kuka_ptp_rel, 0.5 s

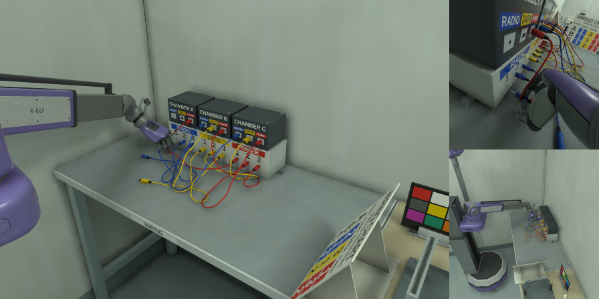R joints -37 71 282 -44 -74 136, 742 343 782, 38 9 -92, 22 -98 -1, 0, tips 17 36 104, 19 59 104, 7 33 73, -8 29 66, -17 31 58. Torso joints 714. Base. Camera 7 -732 1423, 62 64 -46, 71 -70 -2

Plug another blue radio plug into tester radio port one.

PTP_REL {A1 0.11, A2 0.26, A3 14.0, A4 -0.23, A5 -1.81, A6 3.32}
